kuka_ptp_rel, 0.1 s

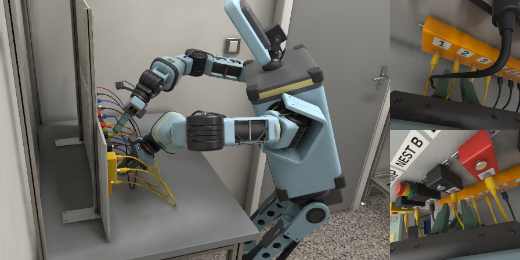R joints 121 1 -94 71 -100 43 -115, 613 175 230, 46 59 -67, 36 -81 -47, 24. L joints 130 43 -125 115 -136 61 -59, 582 233 104, 67 8 -73, 39 -88 27, 23. Torso joints 441. Base. Camera 296 1383 848, 4 -90 -44, -99 -7 7

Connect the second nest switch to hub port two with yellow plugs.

R: PTP_REL {A1 0.94, A2 2.12, A3 -0.17, A4 4.41, A5 -1.45, A6 0.51, A7 3.08}
L: PTP_REL {A1 1.18, A2 0.86, A3 0.62, A4 4.13, A5 0.30, A6 2.89, A7 1.41}
